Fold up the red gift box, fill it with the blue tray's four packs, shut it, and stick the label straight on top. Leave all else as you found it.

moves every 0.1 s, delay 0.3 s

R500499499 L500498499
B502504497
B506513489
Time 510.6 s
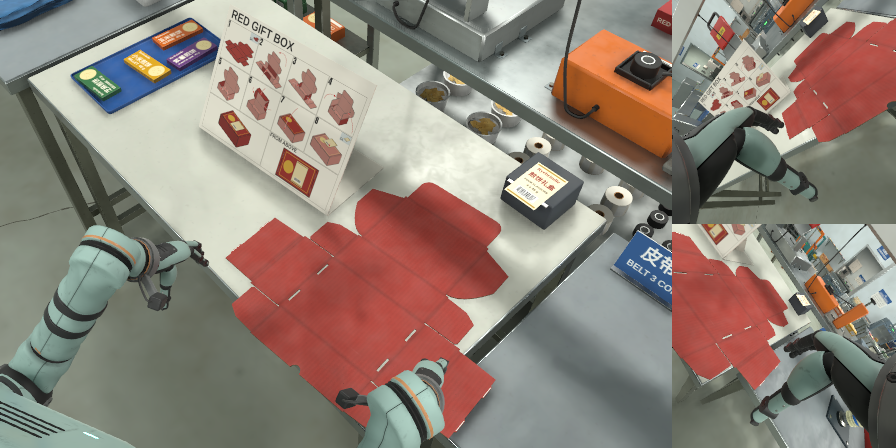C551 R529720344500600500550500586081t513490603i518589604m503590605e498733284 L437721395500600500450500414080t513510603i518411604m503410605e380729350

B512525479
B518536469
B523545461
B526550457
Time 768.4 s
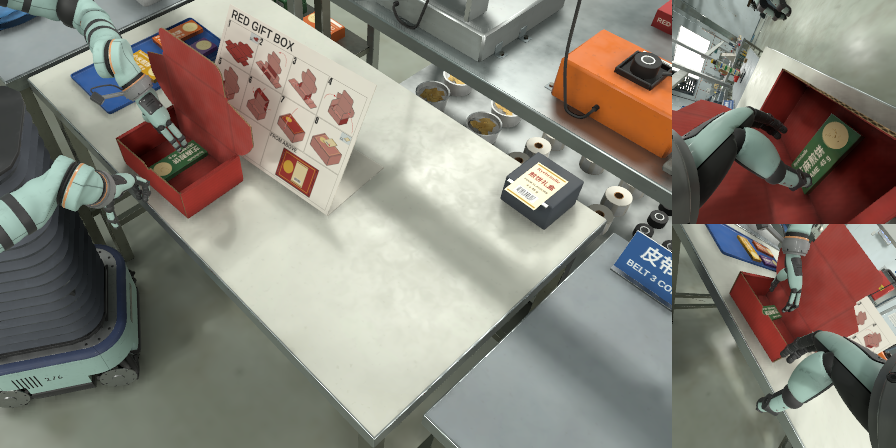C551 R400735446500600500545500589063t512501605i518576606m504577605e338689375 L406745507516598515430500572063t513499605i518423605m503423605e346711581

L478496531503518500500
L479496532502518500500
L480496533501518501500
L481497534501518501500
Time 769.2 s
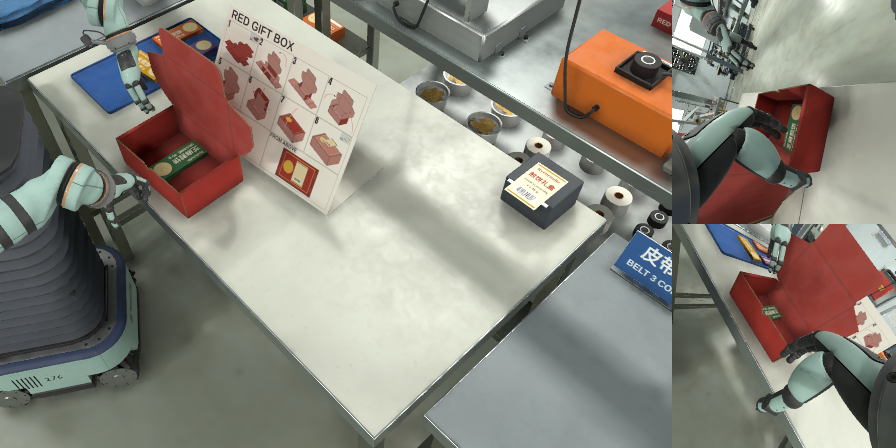C551 R400735446500600500545500589063t512501605i518576606m504577605e337689375 L390739533524596510475496597063t513499605i518423605m503423605e332704610

L485500538500518501500
L486501539500518502500
L487501540500517502500
L489502540500517502500
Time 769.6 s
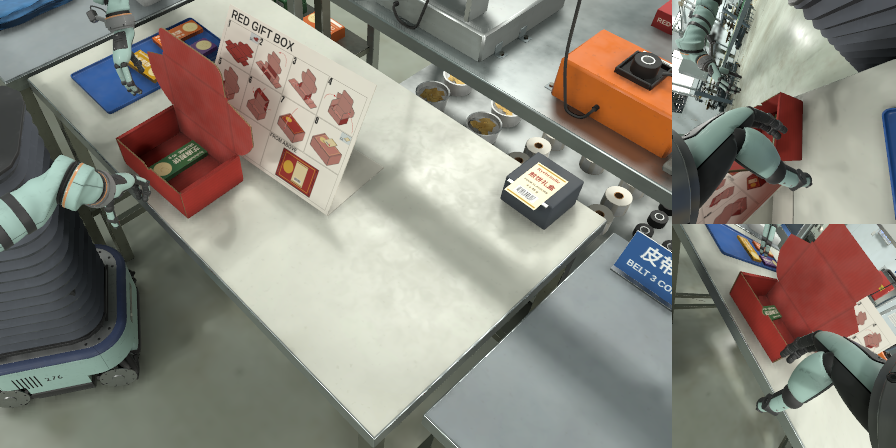C551 R400735446500600500545500589063t512501605i518576606m504577605e337689375 L383738548526597504502496600063t513499605i518423605m503423605e322699620

L490503541500518502500
L491504542500518502500
L492505542500518502500
L494506543500518502500
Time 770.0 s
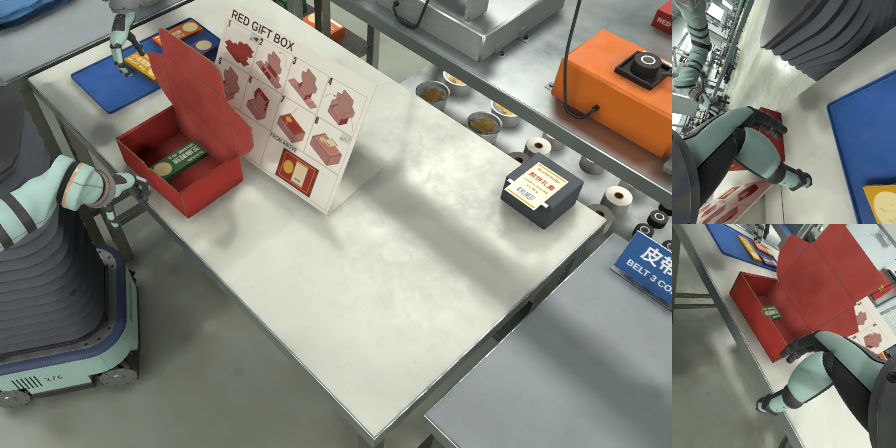C551 R400735446500600500545500589063t512501605i518576606m504577605e338689375 L377739565524597497529496596063t513499605i518423605m503423605e314696626

L495507543499518502500
L496506540499516502500
L497503525500510501500
L498501509
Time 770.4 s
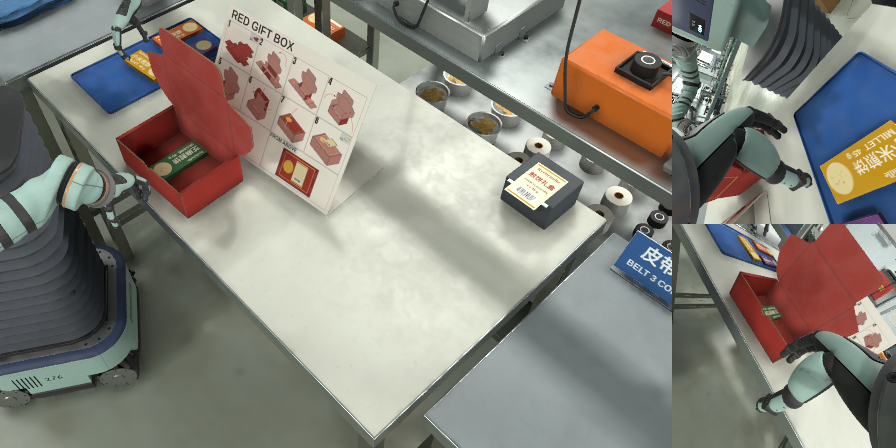C551 R400735446500600500545500589063t512501605i518576606m504577605e338689375 L374741583520598490554498584063t513499605i518423605m503423605e312693628

hold
hold
hold
hold
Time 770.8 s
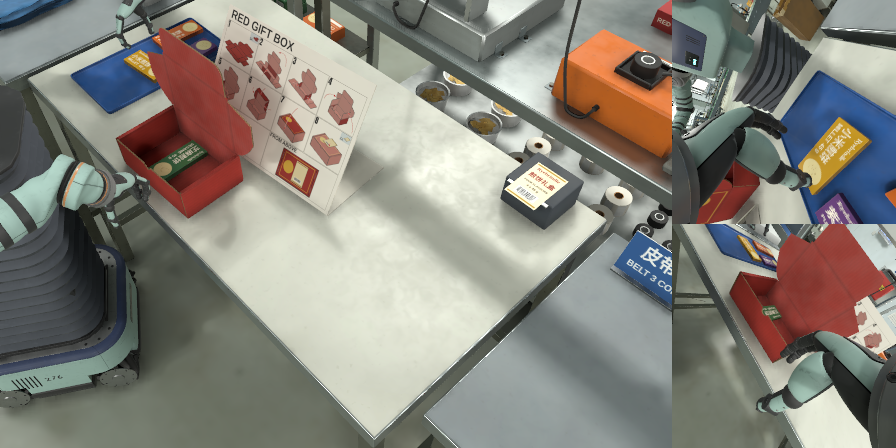C551 R400735446500600500545500589063t512501605i518576606m504577605e338689375 L373743594516598485566500575063t513499605i518423605m503423605e313692627

L499500500
hold
hold
hold
L499518500
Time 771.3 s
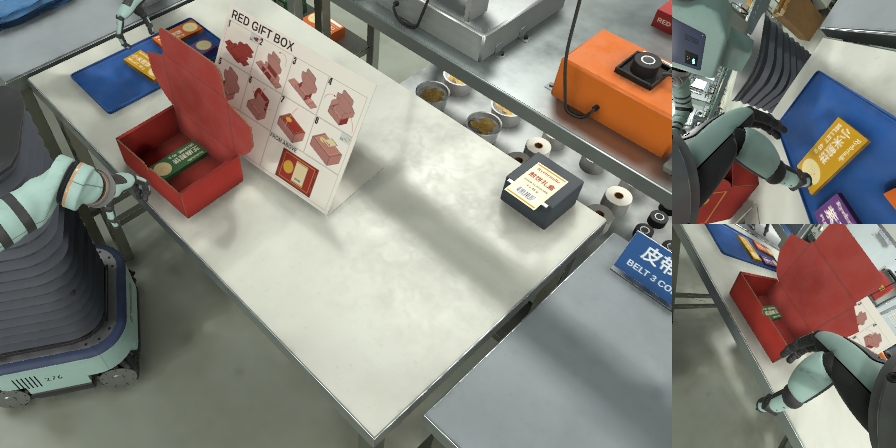C551 R400735446500600500545500589063t512501605i518576606m504577605e338689375 L373743594516598486566500575063t513499605i518423605m503423605e313692627

L499535500
L499535500
L499528500501500500500
L499523500
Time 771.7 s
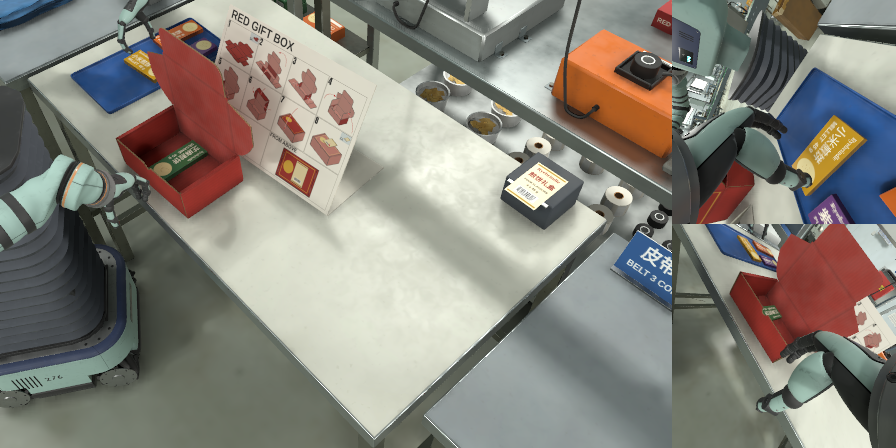C551 R400735446500600500545500589063t512501605i518576606m504577605e338689375 L373746594516598486566500575063t513499605i518423605m503423605e313694627

L499520500
L499511500
hold
hold
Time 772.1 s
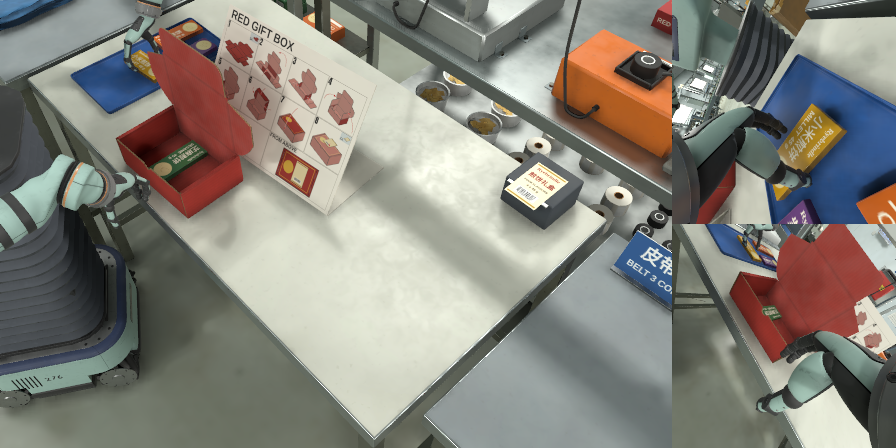C551 R400735446500600500545500589063t512501605i518576606m504577605e338689375 L373762594515598486566500575063t513499605i518423605m503423605e314702623

Lt500496500i500504500m500505500
hold
Lt500496500i500505500m500505500
Lt500496500i500505500m500505500
Lt500496500i500505500m500505500
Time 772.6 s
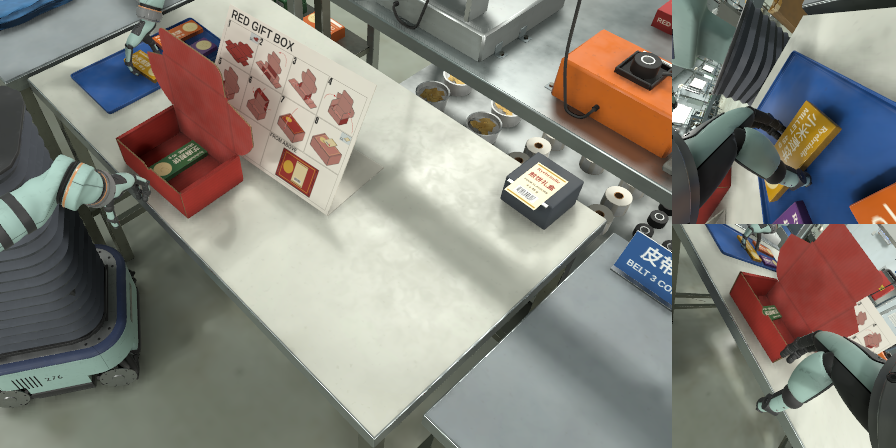C551 R400735446500600500545500589063t512501605i518576606m504577605e338689375 L373764594516598486566500575062t513498605i518423605m503424605e314704623

Lt500501500i500505500m500499500
Li500505500m500499500
Li501500500m500501500
Lt500495500i500502500m500503500
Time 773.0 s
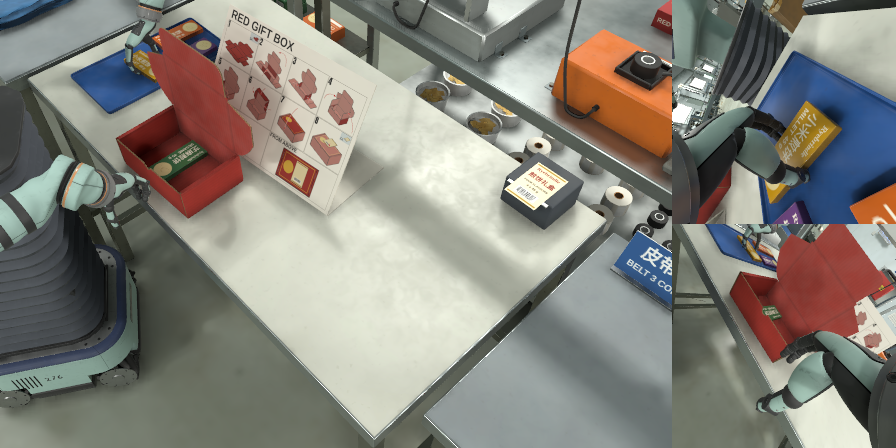C551 R400735446500600500545500589063t512501605i518576606m504577605e338689375 L373763594516598487566500575053t513494605i517428605m503429606e314704623

Lt500490500i500504500m500504499
Lt500487499i500507500m500504499
hold
L499491500i500508499m500506499
L499475500
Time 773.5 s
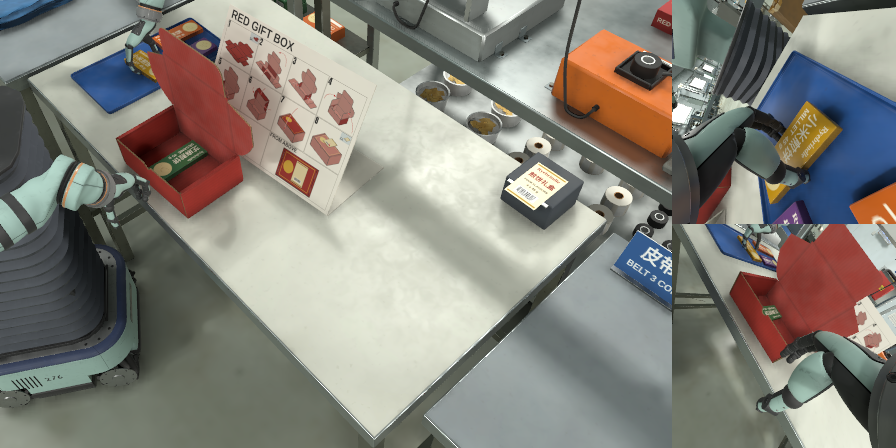C551 R400735446500600500545500589063t512501605i518576606m504577605e338689375 L373763594516598487566500575053t513495605i518429605m503429606e314704623

L499468492500496500500i500508500
L499472478500490500500i500507500
L498480467500485501500
L498487462500483501500
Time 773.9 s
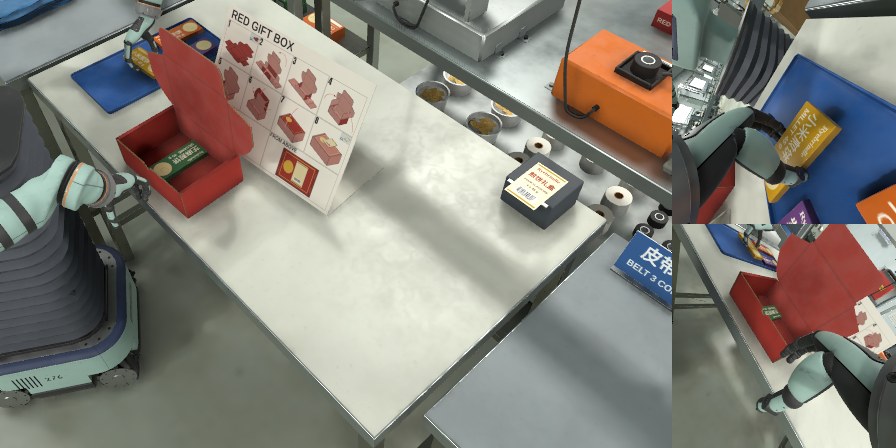C551 R400735446500600500545500589063t512501605i518576606m504577605e338689375 L373759594516598487566500575050t513493604i518430605m503430605e314701624

L498490461500482501500
L498490461500481501500
L497490460499481501500
L497490460499482500500
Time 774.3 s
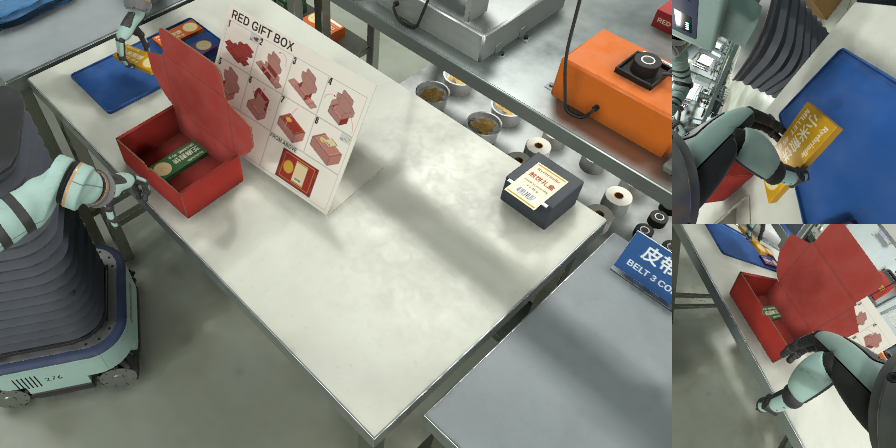C551 R400735446500600500545500589063t512501605i518576606m504577605e338689375 L373750581517598491550499587050t513493604i518431605m503430605e311698626

L499490461499482500500
L500489461498481501500
L501489461498481501500
L502490461499482500500
